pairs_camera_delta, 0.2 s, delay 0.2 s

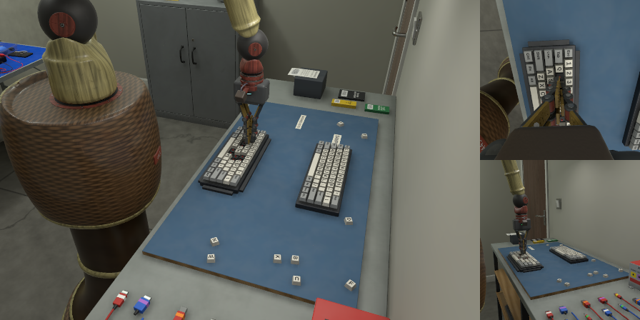R 32 -71 1152, 0 82 57, 94 19 -28, 0. Base. Camera 657, 0 -82 -57

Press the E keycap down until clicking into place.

position x=+0 y=+5 z=+5 rotation rx=+0.2 ry=+0.0 rz=+0.0 | base forward=+0 left=+0 turn_left=+0.0
